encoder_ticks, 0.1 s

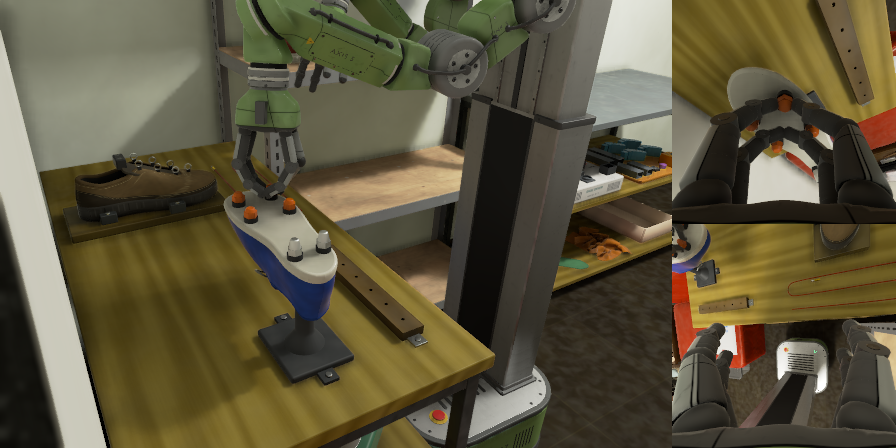R joints 15 -27 20 143 140 155 -152, 344 -164 268, 37 32 -87, 0 -94 -34, 126, tips 18 -74 147, 18 74 147, -18 74 147, -18 -74 147. L joints -9 19 24 69 119 137 98, 595 158 194, 11 14 -98, -81 59 0, 11, tips 18 14 146, 18 -13 146, -18 -5 143, -18 6 143. Torso joints 829. Base. Camera 872 878 538, -43 -77 -47, -88 47 2
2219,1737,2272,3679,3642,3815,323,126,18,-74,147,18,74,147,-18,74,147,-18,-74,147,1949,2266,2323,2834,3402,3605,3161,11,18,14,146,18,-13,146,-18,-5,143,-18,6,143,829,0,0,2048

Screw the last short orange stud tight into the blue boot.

2219,1738,2271,3678,3643,3815,323,126,18,-74,147,18,74,147,-18,74,147,-18,-74,147,1961,2236,2351,2845,3482,3550,2887,0,18,0,140,18,6,136,-18,6,137,-18,-6,138,829,0,0,2048
